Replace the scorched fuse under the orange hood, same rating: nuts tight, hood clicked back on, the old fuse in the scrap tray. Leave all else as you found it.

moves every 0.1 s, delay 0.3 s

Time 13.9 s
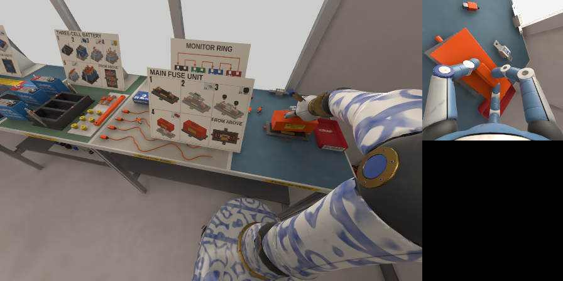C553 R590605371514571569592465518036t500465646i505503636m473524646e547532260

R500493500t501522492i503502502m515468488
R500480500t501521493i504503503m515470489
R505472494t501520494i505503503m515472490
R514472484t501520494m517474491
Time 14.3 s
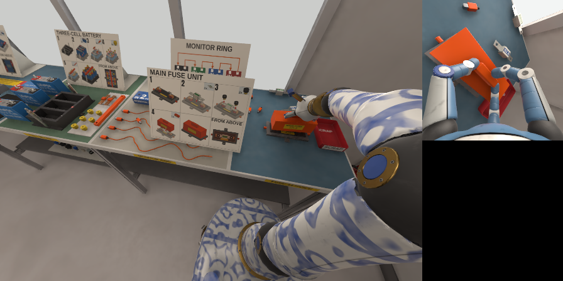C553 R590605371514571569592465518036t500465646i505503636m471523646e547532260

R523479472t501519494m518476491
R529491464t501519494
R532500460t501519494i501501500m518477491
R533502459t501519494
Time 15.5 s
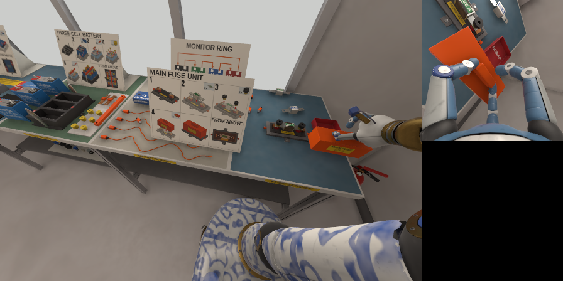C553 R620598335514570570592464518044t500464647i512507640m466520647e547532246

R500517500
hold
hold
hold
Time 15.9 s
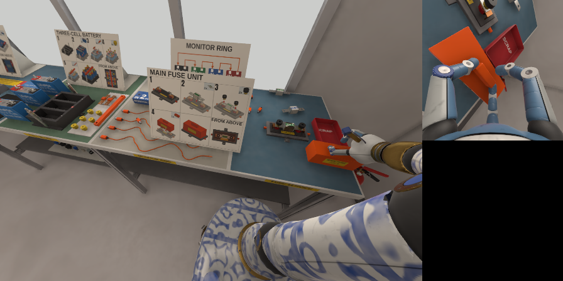C553 R622613332514570570592464517044t500464647i512507640m466520647e550532253

Rt500514497m515487495
Rt500505499m504494499
Rt500499500m499500500
R500500500t500498500i501501500
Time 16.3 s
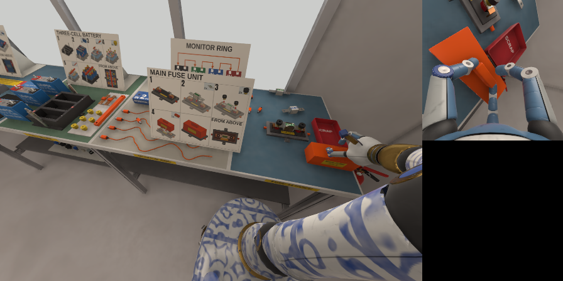C553 R622615332515571569592464517043t500463647i512507640m467520647e550532254

Rt500498500i502501500m498500500
R500501500500499500500t500498500i503502501m498500500
Rt500495500i508505502m495501500
R500499500t500489500i520511505m490503500
R500491500t500487499i522512505m492503499
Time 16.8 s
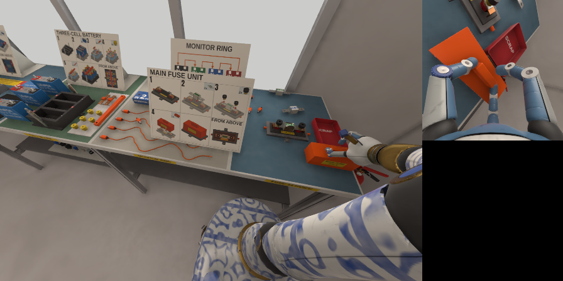C553 R622615332514571569592464517047t500461647i512508640m466522647e550532254

R499483501500502502500t500488500i519510504m495502500
R497476507498510510500t500498500i511506502m500499500
R494474514496520519500t500504500m503498500
R491483519494528524500t500506500
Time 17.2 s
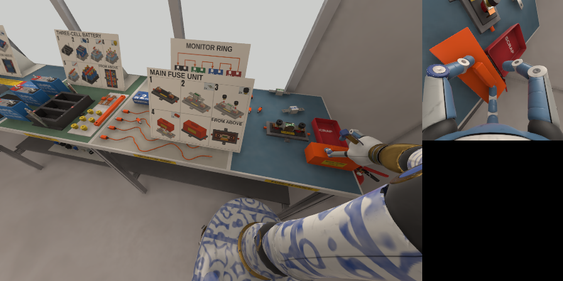C553 R622613332514571569592464518070t500452647i528517644m458524647e550532253

R489494522493534528500i502501500
R489501523493537528500
R489503523492539526500
R488503523492540524500
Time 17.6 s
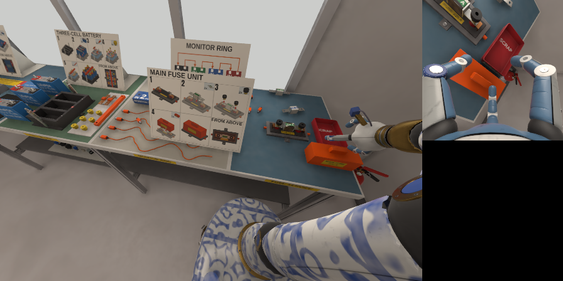C553 R619604336513578561599489494077t500452646i539522646m459523647e549532252

R489504523492541522500
R489504523491543520500
R489504523490543518500
R488505523490543515500
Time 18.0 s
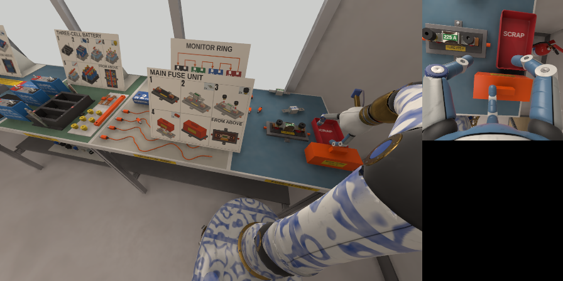C553 R614606346509589544577521440077t500454646i540523646m460523646e550533264

R488505523490544513500
R489504523489545511500e496519545
R490504522489544509500
R490504519491536505500
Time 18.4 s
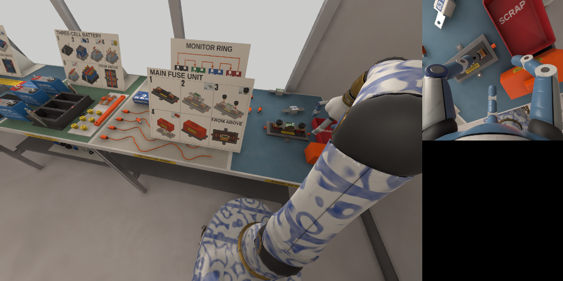C553 R609608355505597524519523404077t500454646i540523646m460523646e552537280

R493503513493527503500
R495502510494521502500e492520529
R498502507496513501500e489518525
R498501503499504500500e494508510
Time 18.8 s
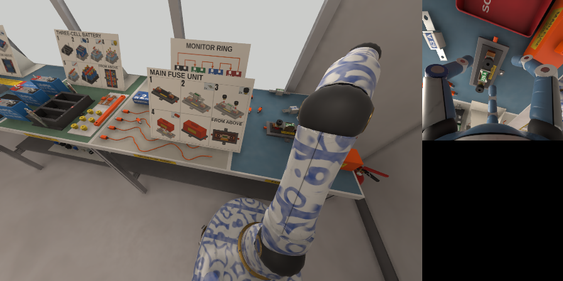C553 R604610364502600506456506410077t500454646i540523646m460523646e550545298

Re499501501
hold
Rt500502500i498499500m502499500
R500501500t500508500i493496500m507496500
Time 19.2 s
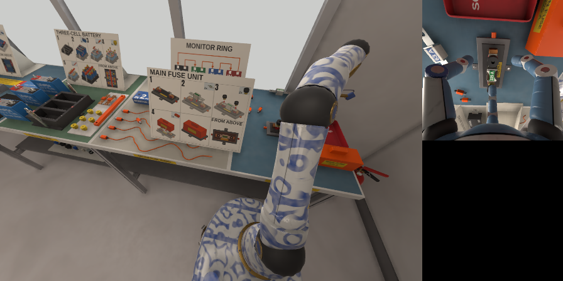C553 R602611367500600500439500421077t500454646i540523646m460523646e548552306

R500503500t500512500i490494500m510494500
R500506500t500512500i490494500m510494500
R500507500t500512500i490494500m510494500
R500507500t500502500i498499500m502499500
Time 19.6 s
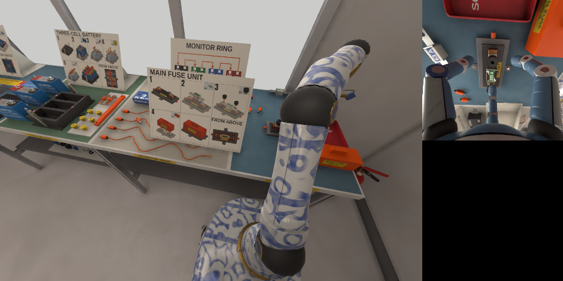C553 R602611367500600500439500421072t500456647i538522646m462522646e547551306

R499508500t500505498i493496498m507496498
R499510500t500503500i497499500m503498500
R500510501t500503500i498499500m503499500
R500509500t500505499i494497498m506497498
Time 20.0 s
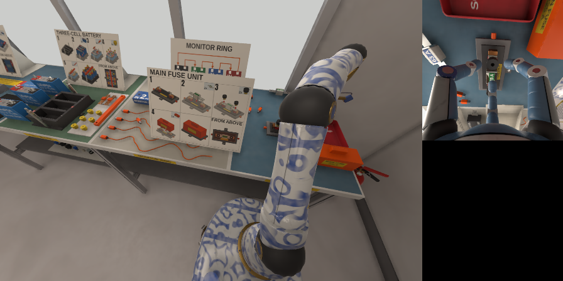C553 R602614367500600500439500421046t500470647i527516646m472516647e547552307

R500509500t500501501i499499501m501499501
R500507500t500503499i496498499m504498499
R500505500t500499501i502501501m498501501
R500503500i501500501
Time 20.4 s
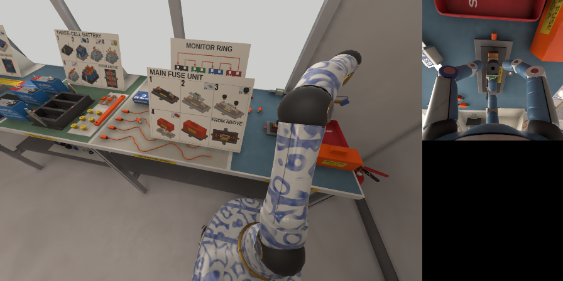C553 R602618367500600500439500421039t500473646i524514646m476514646e546552307

R500502500m498501501
hold
hold
Rt500502500i498499500m502499500
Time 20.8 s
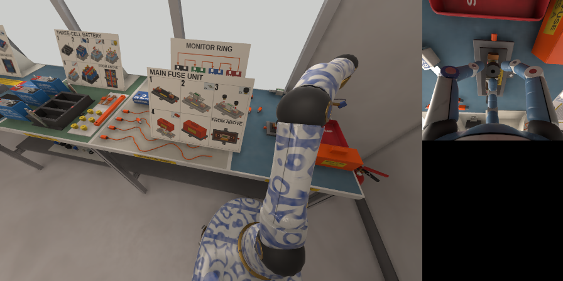C553 R602620367500600500439500421036t500474646i523513646m477513646e546553308

Rt500505500i495498500m504498500
hold
Rt500505500i495497500m504498500
Rt500505500i495497500m504497500
Rt500505500i495497500m504497500
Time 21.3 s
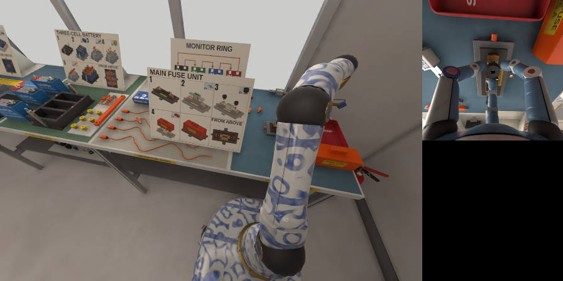C553 R602621367500600500439500421033t500476647i521512647m478513647e546552308

Rt500505500i500500499m504497500
Rt500502499i496497498m503499499
Rt500509495i487492493m511494494
Rt500512494i482489491m516491491
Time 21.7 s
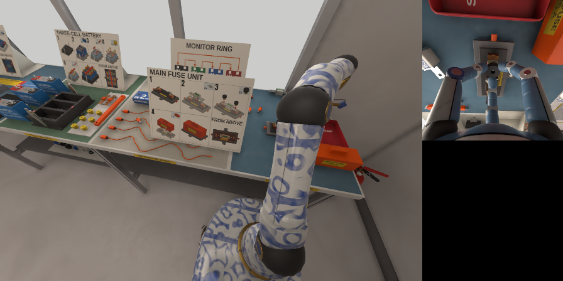C553 R602621367500600500439500421024t500481647i518510648m482510647e546553308

R500500500500497500500t500512494m515491492
R500500500500478501500
R500500500500456501500
R500500500500445500500t500512494i484489491m516492492
R500500500499443500500t500514493i482487489m518491490
R500500501499442501500t500516492i480486487m520490488
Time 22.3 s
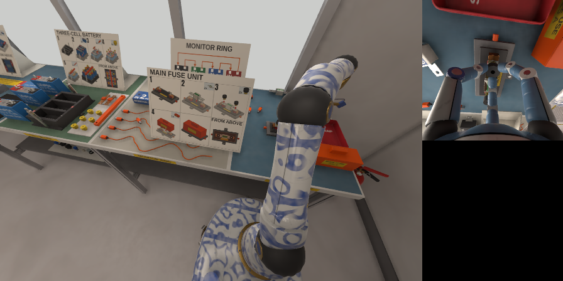C553 R602621367500600500450500413021t500482646i516510647m483509646e547552307

R500500501500442501500i479486487m521489488
R500500500500442501500m521488487
R500500500500442501500i480485487
R500500501500443501500
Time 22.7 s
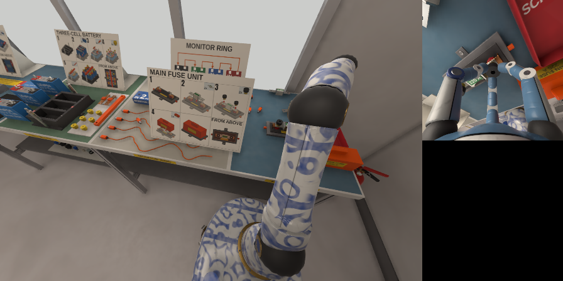C553 R602621367500600499533499406021t500483646i516510646m483510646e551550304

R500500501500442500500
R500500501500442500500
R500500501499443501500
R500500501499443501500i482484488m522490487
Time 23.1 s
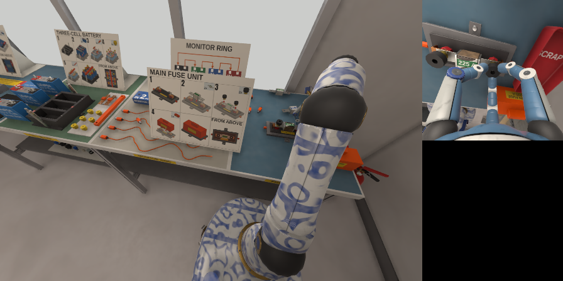C553 R602621367500600500593500464021t500483646i515511646m483509646e555548301

R500500501500442501500
R500500501500442501500
R500500501499442500500
R500500501500443500500
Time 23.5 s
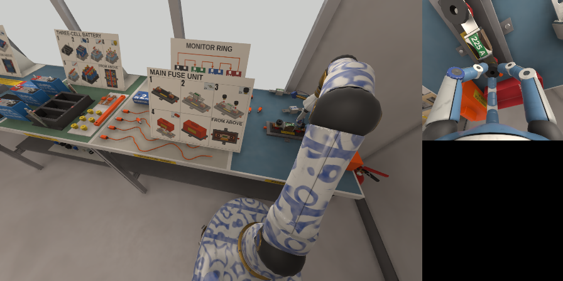C553 R602620367500600500588500548021t500482646i514510646m483509646e559548299

R500500501500443501500
R500500501499443501500
R500500501499442500500
R500500501500443500500t500518491m520490488
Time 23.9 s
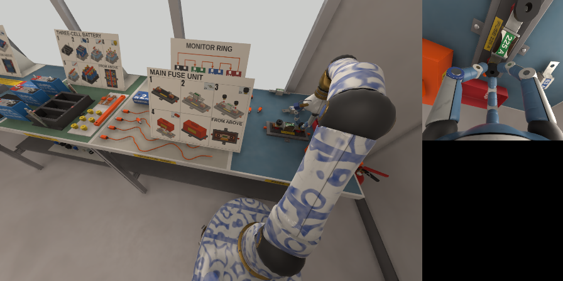C553 R602620367500600500519500598021t500481646i515509646m484509646e562547297

R499500501500442501500
R500500501500442501500
R500501501500442500500
R500501501500442500500
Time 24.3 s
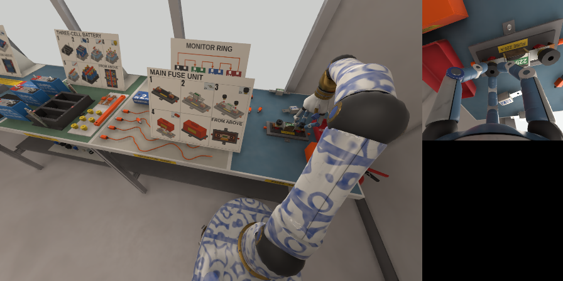C553 R602620367500600500437500578021t500481646i516508646m484509646e566547295

R500500501499443501500m518489489e504500498
R500500501499442501500
R500501501500444500500
R500501501501456500500
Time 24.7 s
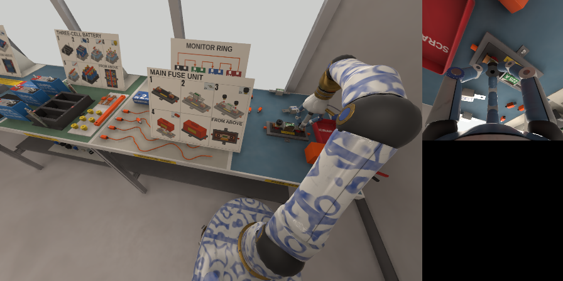C553 R602620367500600500400500501021t500481646i517508646m485509645e569547293

R500501501500470501500
R500501501500476501500
R500501501500478500500
R499502501500478500500e519506493
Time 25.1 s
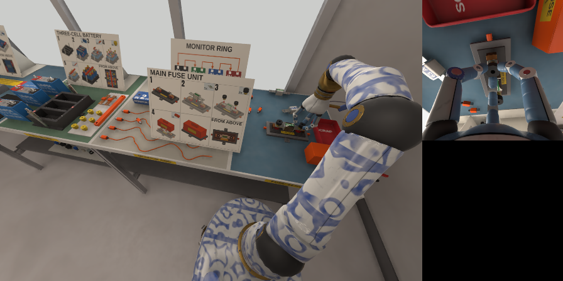C553 R602621367501600500428500430021t500482646i517509647m485510646e571547292

R500501502500485501500e524508491
Ri479486487m517487489
hold
hold
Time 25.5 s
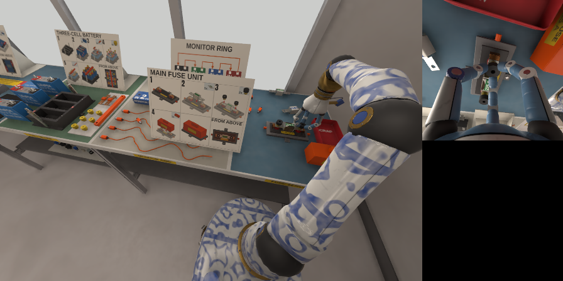C553 R602620367501600500457500410021t500482646i517509647m485510645e576548291

R500500500500500500500
hold
hold
hold
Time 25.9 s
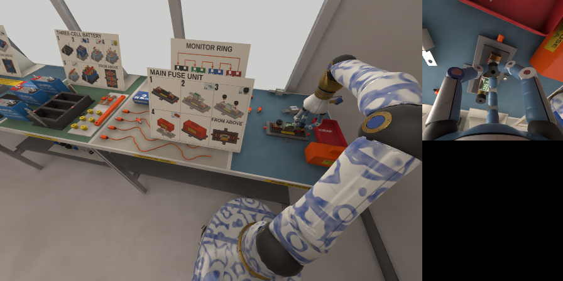C553 R602620367500600500462500407021t500483646i517509647m484510646e578549290

R500501501t500513494i484489491m514490492
R499501502500502500500t500504499i494496498m505496498
R499501502501508500500t500499500i501500500m499500500
R500501501501516500500t500499500i501500500m499500500
R500501500500532500500t500498500i501501500m498500500
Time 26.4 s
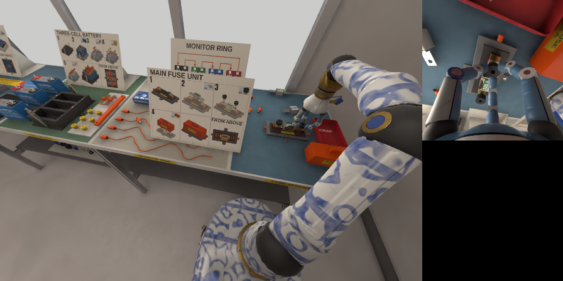C553 R602620367500600500462500408021t500482646i517509647m484510646e578549290

R500501500500548500500t500497500m498501500
R500500500500555500500t500496500i501502499m497501500
R500500499500555500500m498501500
R500499499500555499500t500499500
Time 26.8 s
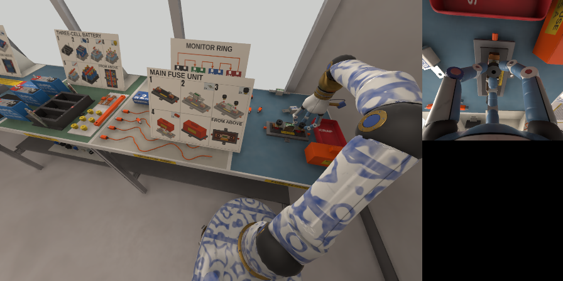C553 R602620367500600500431500428026t500480646i520510647m483510646e577549290

R500499500500555499500t500499500i501501500m499501500
R500500500501556500500m499501500
R500500500501556500500
R500499500500556499500t500499500m499500500
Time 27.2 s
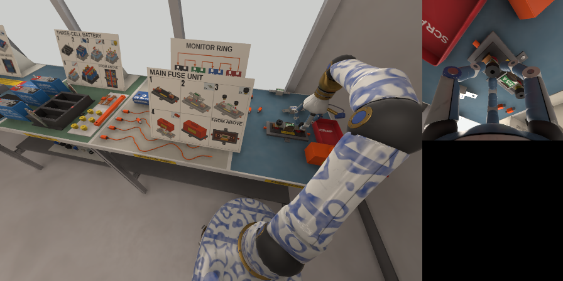C553 R602620367500600500400500503030t500477646i521512647m481511646e573548291

R500500500500555499500
R500500499500555500500
R500499499500556500500
R500499500500556499500
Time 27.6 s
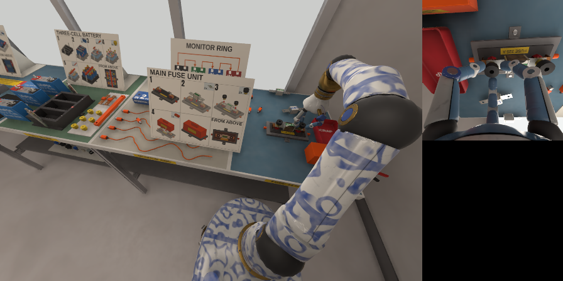C553 R602620367500600500436500577032t500476646i521512647m480512646e569547293

R500500500501556499500
R500500500501556500500
R500500500501555500500
R500500500500555499500
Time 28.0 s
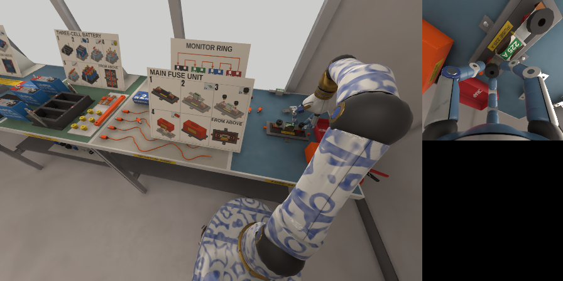C553 R602620367500600500515500599032t500476646i521512647m479512646e566547295

R500499500500556499500
R501500500500556500500
R500500500501556500500
R500500500501555499500
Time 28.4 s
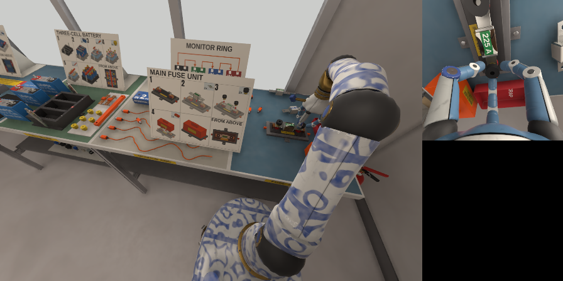C553 R602620367500600500584500555032t500476646i521512647m479512646e563547296

R500499499500556499500
R500500500500555499500
R500500500501555499500
R500500500501555499500
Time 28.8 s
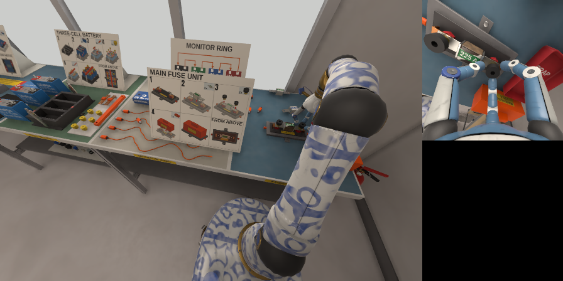C553 R602620367500600500596500474032t500476646i521512647m479512646e560547298

R500499500500556500500
R500500500500556500500
R500500499500556499500
R500500499500556499500
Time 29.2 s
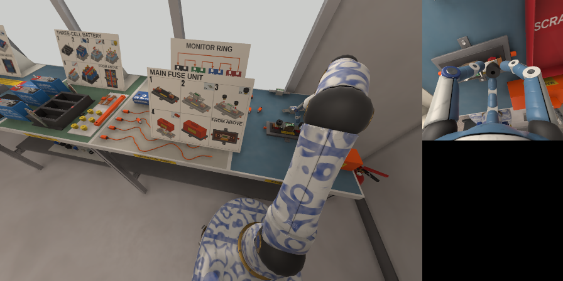C553 R602621367500600500545500411032t500476646i521512647m479512646e556548300

R500500500501552499500
R500499500501532500500
R500499500500511500500
hold
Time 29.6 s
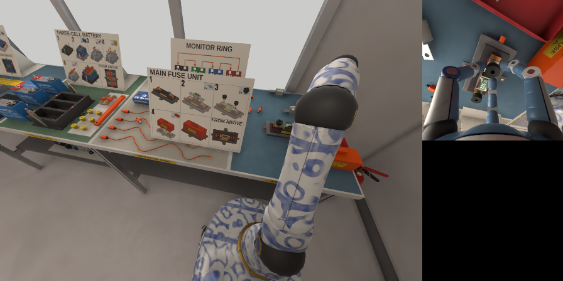C553 R602621367500600500463500407032t500476646i521512647m479512646e553549303

hold
Rt500502500i498499500m502499500
Rt500504500i496497500m504498500
hold
